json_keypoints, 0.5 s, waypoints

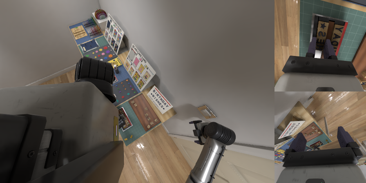R 518 8 1169, 0 0 -100, 0 -100 0, 94. L -1 175 858, -18 38 -91, 90 44 0, 25. Base. Head 85 68. Camera 165 57 1776, 3 37 -93, 100 -9 0
{"right": {"points": [517.6, 7.9, 1288.8, 517.7, 64.8, 1168.7, 517.7, -49.2, 1168.8]}, "left": {"points": [21.1, 129.6, 966.5, 19.4, 185.3, 857.9, -21.0, 165.6, 857.7]}, "base": [0.0, 0.0, 0.000], "head": [1.484, 1.186]}

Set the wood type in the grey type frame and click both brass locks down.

{"right": {"points": [517.6, 8.2, 1288.5, 517.6, 65.1, 1168.5, 517.6, -48.9, 1168.5]}, "left": {"points": [21.0, 130.0, 966.3, 23.7, 187.8, 857.6, -25.7, 163.7, 857.4]}, "base": [-0.1, 0.2, 0.000]}
